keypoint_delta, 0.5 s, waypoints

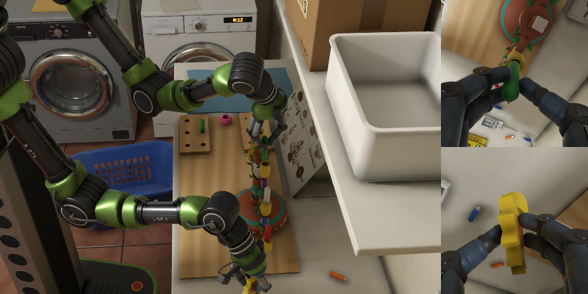R 72 1062 722, 11 99 11, -71 0 71, 11, tips 0 -15 146, 12 12 146, -12 14 146. L 115 876 1022, -3 100 -1, 91 3 40, 5, tips 0 11 145, 12 -12 146, -12 -10 146. Base. Camera 1233, 0 66 75, 100 0 0

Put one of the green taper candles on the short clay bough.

R500499500492501509507501493t500520492i500483492m500480490 L504505497494499496504499500t500492497i500508497m500506497 B500500500
